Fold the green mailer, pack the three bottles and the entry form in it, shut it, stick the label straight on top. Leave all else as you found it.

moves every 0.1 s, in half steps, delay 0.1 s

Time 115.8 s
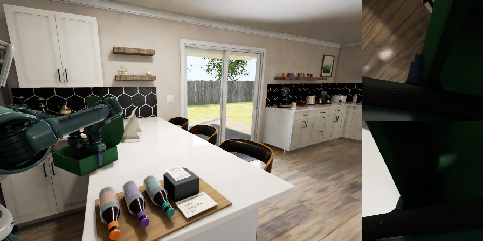C511 R373608479499600501413498549025e420521429 L320612519501600501588500453009e252533497

R512496493497500497500
hold
R502498499
hold
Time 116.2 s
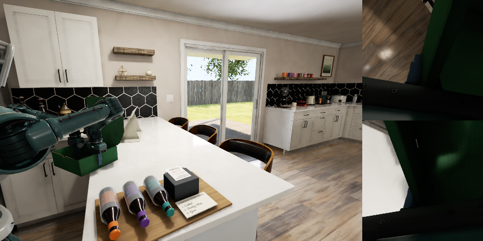C511 R374608478500600500413500549009e422521428 L320612518500600500588500453009e252533497

hold
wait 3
R502510501500502500508
R502518501
R502528499
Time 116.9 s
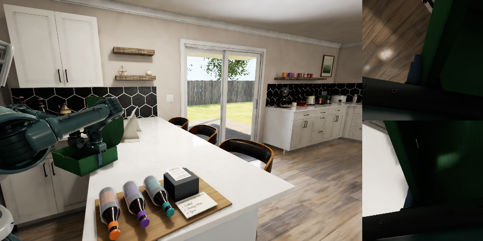C511 R374608478500600500413500549009e422521428 L320611518500600501588500453009e252533497

R502534499500500500508
R502532499
R501526498
R501530498
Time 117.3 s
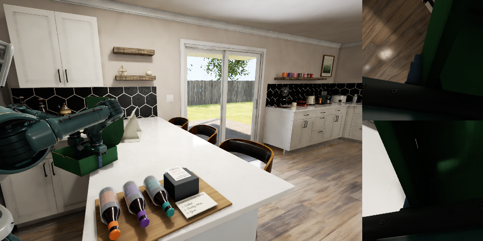C511 R374611478500600501413500548010e421523429 L320611518500600501588500453009e252533497

R502534499
R501536496
hold
hold
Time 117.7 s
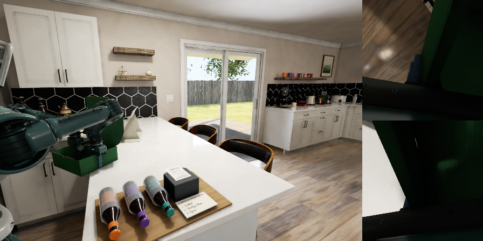C511 R374611478500600501413500548009e421523429 L320611518500600501588500453009e252533497

hold
R501536496498502501516
hold
hold
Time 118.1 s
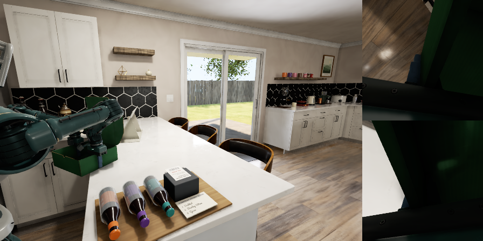C511 R374611478500600501412499548018e421523429 L320611518500600500588500453009e252533497

hold
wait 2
R503510497
R503464497e500472494
R502418501
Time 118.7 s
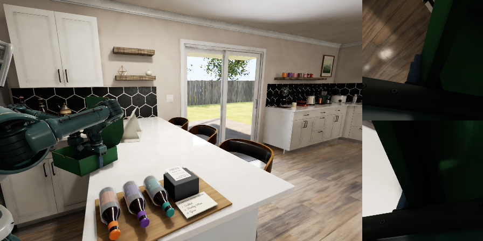C511 R374611478500600501413500548025e422523429 L320612518500600500588500453009e252533497

R501384502
R514386495
R534394482
R554404471500500500488
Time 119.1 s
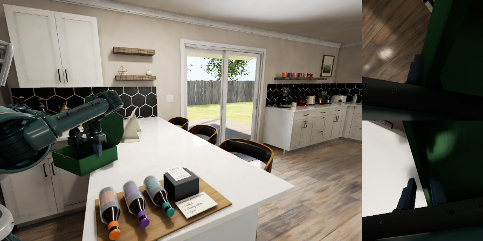C511 R376591477500600500413500549025e423512424 L320611518500600500588500453009e252533497

R564410464
R566416462
R567418460
R569418461
